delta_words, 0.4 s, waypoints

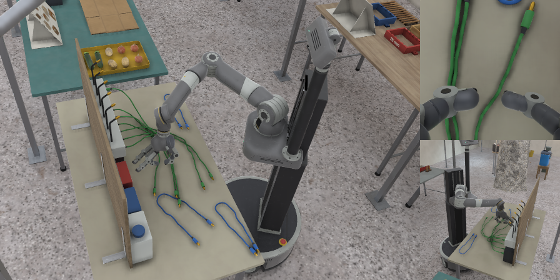R -93 1592 1298, -3 97 -23, -94 -10 -33, 26, tips 0 -25 158, 30 122 159, 0 24 160, -30 125 157. Base. Camera 2454, 7 73 68, 100 -9 0

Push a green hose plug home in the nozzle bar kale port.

R right 12 up 4 near 32 tipnear 1 tipleft 1 close 1t500499500i500503497m500500500r500500500 B500500500
